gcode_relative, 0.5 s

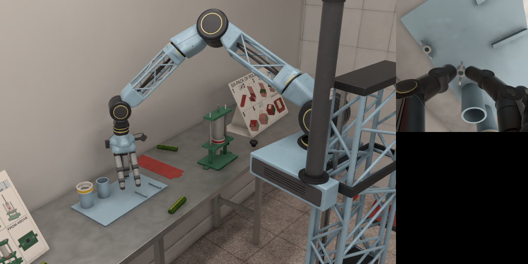R 666 447 859, 1 3 -100, -96 29 0, 12, tips 0 -20 176, 30 106 171, 0 15 178, -30 102 173. Base. Camera -696 1162 1729, 70 -57 -42, -64 -77 -1

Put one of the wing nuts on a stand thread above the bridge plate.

G91 G1 X-10.0 Y-102.1 Z74.5 A6.2 B-5.4 C-19.4 S0.0
M100 (thumb) 0.0 2.9 -1.7
M100 (index) 0.0 -8.1 3.7
M100 (middle) 0.0 -5.4 -2.3
M100 (ring) 0.0 -6.7 2.8
